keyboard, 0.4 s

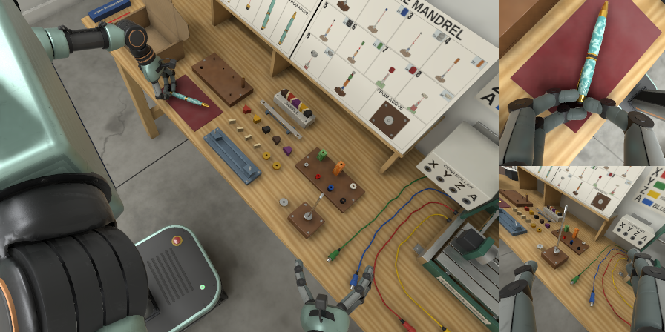R 208 734 115, 34 36 87, 90 -39 -19, 126, tips 0 -75 146, 12 74 147, -12 74 147. L -228 917 717, 32 94 -13, -17 -8 -98, 0, tips 0 11 130, 12 -12 132, -12 -1 127. Base. Camera 927, 4 90 44, 100 -4 0

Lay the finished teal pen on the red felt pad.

L> r1 z11 thumb 0 8 1 index 0 -11 2 middle 0 -9 1
